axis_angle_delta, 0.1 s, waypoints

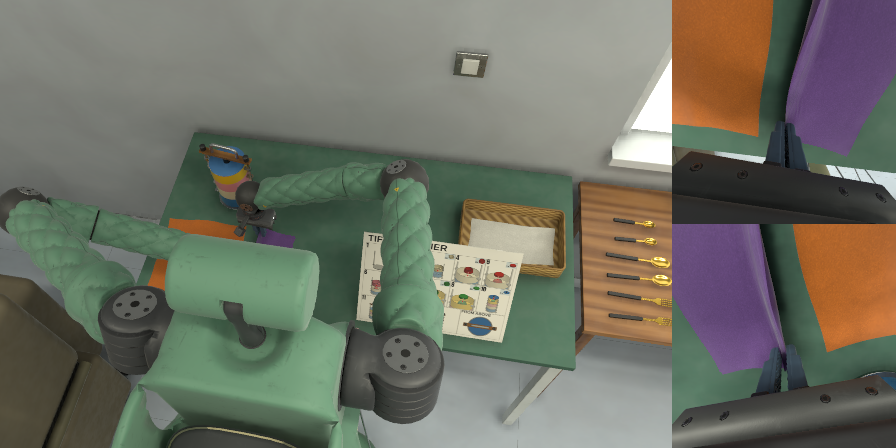R 645 262 27, 0 1 -100, 6 100 1, 9. L 436 278 26, 0 0 -100, -6 -100 0, 2. Base. Camera -232 -228 1672, 49 14 -86, 19 -98 -5

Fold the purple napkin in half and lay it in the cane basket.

right position: -0.1 0.1 -0.2; rotation: -0.41 -0.65 0.64 0.3; gripper: 0.7
left position: 0.0 0.2 -0.2; rotation: -0.03 -0.67 -0.74 0.3; gripper: 0.5
base: 0.0 0.1 0.0
